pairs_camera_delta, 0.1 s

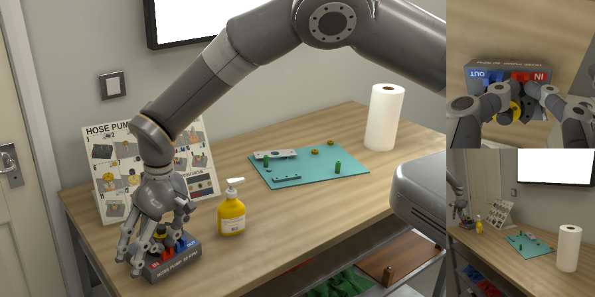R -129 206 942, 0 88 47, -74 32 -60, 5, tips 0 -13 176, 30 95 176, 0 15 178, -30 95 176. Base. Camera 1535, -1 -89 -46

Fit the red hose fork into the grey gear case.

position x=+1 y=+0 z=-1 rotation rx=+0.0 ry=+0.0 rz=-0.1 grip=+4 thumb thumb_x=+0 thumb_y=-9 thumb_z=-1 index index_x=+0 index_y=+21 index_z=-13 middle middle_x=+0 middle_y=+4 middle_z=-1 ring ring_x=+0 ring_y=+17 ring_z=-9 | base forward=+0 left=+0 turn_left=+0.0
